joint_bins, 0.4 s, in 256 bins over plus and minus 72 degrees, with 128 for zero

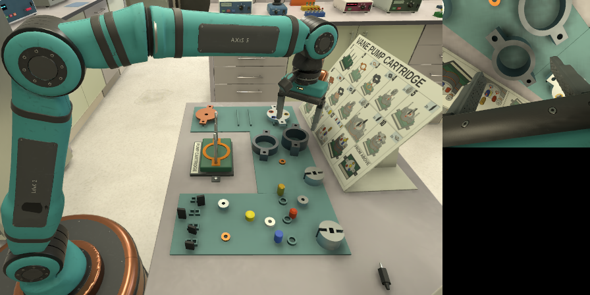R joints -17 19 78 0 84 -38, 815 227 86, -1 -1 -100, -82 57 0, 93. Camera 609 -406 496, -1 78 -63, 100 0 -1

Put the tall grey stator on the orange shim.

128 128 128 128 127 128 217
